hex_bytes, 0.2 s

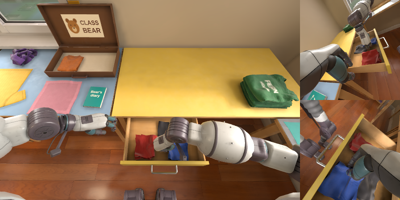R 103 740 143, 43 90 0, -90 43 1, 0, tips 22 48 152, 31 66 155, 6 64 152. L -206 593 201, 16 98 7, -89 17 -42, 26, tips 21 -35 153, 30 -81 155, 6 -82 155. Base. Head 0 58. Camera 1411, 0 85 53, 100 0 0

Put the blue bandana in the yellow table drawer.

7FF81C7F478780C7F9C367EE71D8297FE8C9800809865801800800800800800800C7C800800800800800800800800800800800800800800
